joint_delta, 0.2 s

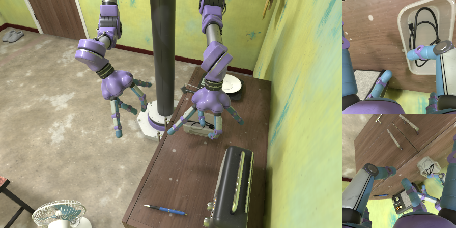R joints 38 3 70 72 -116 -24, 736 -151 110, 20 50 -84, 32 78 54, 25, tips 0 -22 179, 143 0 160, 0 22 179, -146 0 157. L joints 61 -10 28 22 -88 45, 838 109 76, 25 -6 -97, -95 -18 -24, 56, tips 0 37 168, 145 0 159, 0 -38 168, -146 0 157. Camera 1344 -76 720, -68 6 -73, 9 100 0

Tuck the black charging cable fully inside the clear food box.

R500500500500500500501t500500500i503500497m500500500r500500500 L506499485490512498501t500500500i502500498m500500500r501500501
